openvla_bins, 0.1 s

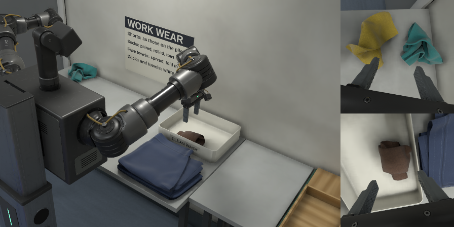R 91 8 1746, -6 84 53, -59 40 -70, 74. L -580 -287 2125, -9 53 84, 84 -42 36, 66. Base. Camera 1847, 5 -84 -54

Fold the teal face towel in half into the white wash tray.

128 128 128 128 128 128 172 129 128 132 134 112 104 144 128 128 128
